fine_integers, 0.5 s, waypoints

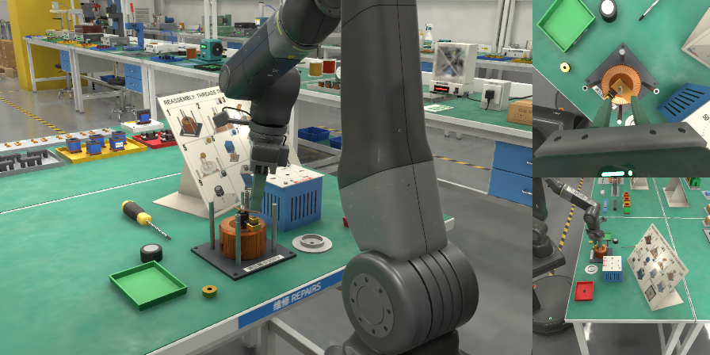R 340 -314 115, 14 5 -99, 29 -96 -1, 34. Base. Camera 86 553 469, 25 -91 -32, -96 -26 1
33960,-31373,11507,-30716,-4506,-2340,3398,0,0,0

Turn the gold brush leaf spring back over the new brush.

35084,-32451,10425,-26400,-13302,-4617,3397,13,-2,0
